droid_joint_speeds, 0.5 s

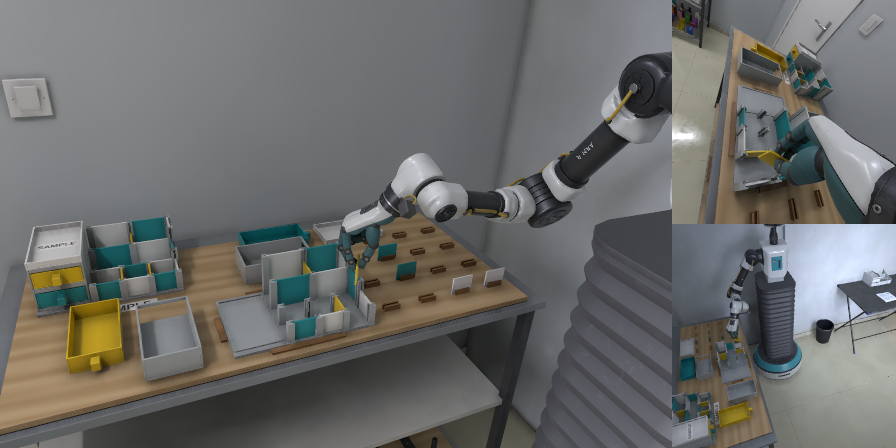R joints -3 33 112 10 -76 42, 427 -413 159, 2 0 -100, 87 -49 2, 0, tips 15 39 124, 24 53 126, 6 54 125, -10 42 56, -22 42 51. Torso joints 438. Base. Camera 797 409 692, -32 -84 -44, -94 35 3

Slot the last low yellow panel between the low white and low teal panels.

[0.41, -0.08, -0.46, 0.46, 0.25, -0.94, 1.00, 0.000, 0.000, 0.000, 0.000, 0.000, 0.000, 0.000, 0.000, 0.000, 0.000, 0.000, 0.000, 0.000, 0.000, 0.000, 0.000, 0.000, 0.000, 0.000]
